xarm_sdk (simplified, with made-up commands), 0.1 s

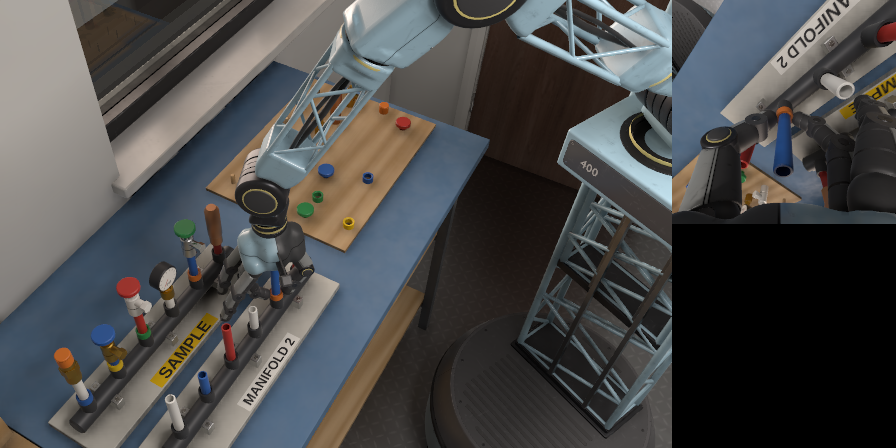R 649 -303 99, -1 1 -100, 94 -34 -2, 19, tips 0 -21 175, 30 99 175, 0 21 178, -30 95 176. Base. Camera 1024 362 1154, -40 -52 -75, -81 59 2
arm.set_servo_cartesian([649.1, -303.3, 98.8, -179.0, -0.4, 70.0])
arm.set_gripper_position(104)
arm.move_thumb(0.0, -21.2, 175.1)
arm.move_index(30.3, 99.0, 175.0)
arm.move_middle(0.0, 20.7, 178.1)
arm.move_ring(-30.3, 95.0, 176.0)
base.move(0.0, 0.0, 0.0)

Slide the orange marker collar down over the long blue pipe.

arm.set_servo_cartesian([649.2, -303.2, 98.0, -178.9, -0.4, 70.0])
arm.set_gripper_position(23)
arm.move_thumb(0.0, -17.2, 174.1)
arm.move_index(30.3, 98.9, 175.2)
arm.move_middle(0.0, 12.7, 176.1)
arm.move_ring(-30.3, 94.6, 176.1)
